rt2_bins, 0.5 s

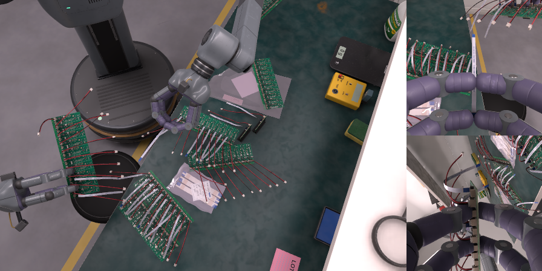R 734 -146 198, -1 99 -14, -41 -13 -90, 0, tips 22 -6 174, 22 9 175, -22 10 174, -22 -6 174. L 671 134 210, 41 -70 -58, -80 -58 13, 0, tips 22 9 155, 22 -7 155, -22 -10 155, -22 10 155. Camera 1043 114 1006, -36 13 -92, 32 95 1

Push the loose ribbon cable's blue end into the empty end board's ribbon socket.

0 137 177 120 128 128 128 255 128 128 128 128 128 128 128 128 128 128 128 128 89 131 165 80 124 84 254 128 128 128 128 128 128 128 128 128 128 128 128
